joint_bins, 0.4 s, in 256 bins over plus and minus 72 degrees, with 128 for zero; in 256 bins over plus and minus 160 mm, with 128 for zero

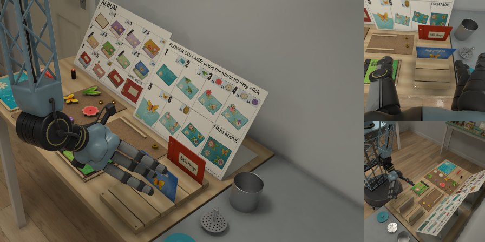R joints 6 54 -19 129 -21 -55 108, 685 -215 976, 75 -11 -65, -14 -99 0, 152, tips 0 -92 176, 30 125 157, 0 91 178, -30 124 157. Torso joints 701. Base. Camera 110 -757 1666, 67 45 -59, 61 -79 10

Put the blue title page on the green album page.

134 132 126 127 124 117 127 255 128 128 128 128 128 128 128 128 128 128 128 128 128 128 128 128
